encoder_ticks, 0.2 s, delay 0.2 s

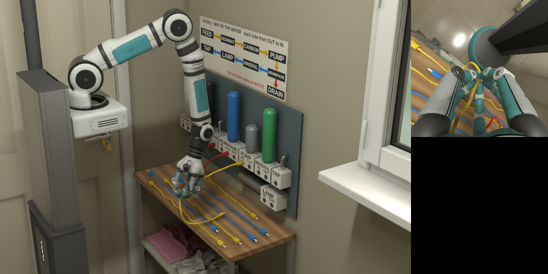R joints 21 57 116 -24 30 -78, 341 -159 942, -40 -7 -91, 14 98 -13, 11, tips 0 -14 145, 13 -4 144, 8 11 144, -7 10 145, -14 -5 145. Torso joints 945. Base. Camera -578 -1834 1956, 48 79 -38, 85 -52 -1
2283,2702,3363,1778,2390,1162,11,0,-14,145,13,-4,144,8,11,144,-7,10,145,-14,-5,145,945,0,0,2048

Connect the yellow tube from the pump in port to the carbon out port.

2289,2711,3363,1765,2381,1169,18,0,-17,146,17,-5,146,10,13,146,-10,14,147,-17,-6,147,945,0,0,2048
